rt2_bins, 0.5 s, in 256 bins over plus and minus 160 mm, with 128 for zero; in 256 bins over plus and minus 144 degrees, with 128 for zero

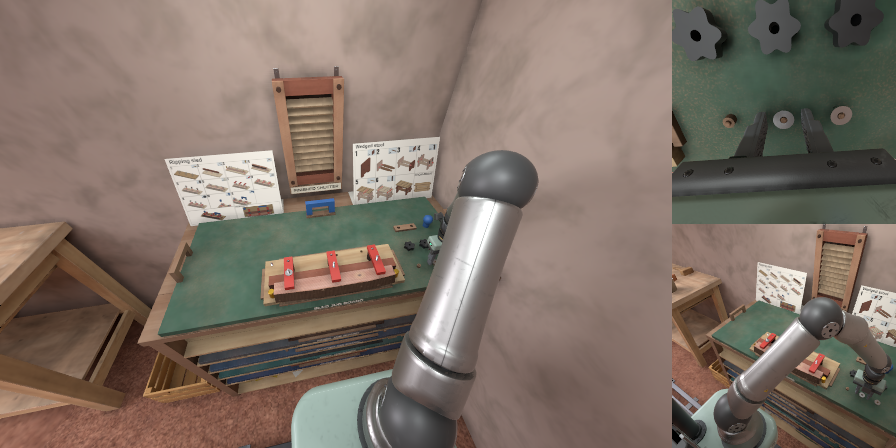R 446 -328 45, 0 0 -100, 0 -100 0, 39. Base. Camera 14 135 718, 71 -14 -69, -19 -98 0

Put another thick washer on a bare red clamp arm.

0 128 128 132 128 128 128 255 128 128 128
